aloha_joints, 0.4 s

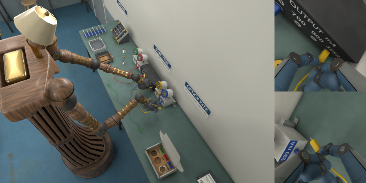R joints 34 14 -48 94 -9 -71 -148, 772 -225 85, 58 -15 -80, -77 20 -60, 0, tips 0 19 152, 11 0 176, 0 -23 109, -10 0 175. L joints 23 41 -77 72 16 -64 -128, 832 50 51, 52 0 -85, 85 0 52, 0, tips 0 -19 149, 11 -5 174, 0 24 109, -10 -6 175. Torso joints 531. Base. Camera 208 -1045 1688, 24 54 -80, 90 -43 -2
[0.402, 0.723, -1.336, 1.262, 0.277, -1.118, -2.237, 0.00, 0.000, -0.019, 0.149, 0.011, -0.005, 0.174, 0.000, 0.024, 0.109, -0.010, -0.006, 0.175, 0.589, 0.238, -0.844, 1.640, -0.152, -1.238, -2.583, 0.00, 0.000, 0.019, 0.152, 0.011, 0.000, 0.176, 0.000, -0.023, 0.109, -0.010, 0.000, 0.175, 0.531, 0.000, 0.000, 0.000]

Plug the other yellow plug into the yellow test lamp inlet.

[0.422, 0.708, -1.346, 1.288, 0.258, -1.126, -2.232, 0.00, 0.000, -0.025, 0.143, 0.003, -0.001, 0.170, 0.000, 0.026, 0.113, -0.001, -0.002, 0.169, 0.590, 0.236, -0.844, 1.644, -0.153, -1.239, -2.584, 0.00, 0.000, 0.024, 0.146, 0.002, 0.000, 0.170, 0.000, -0.026, 0.113, -0.002, 0.000, 0.169, 0.531, 0.000, 0.000, 0.000]
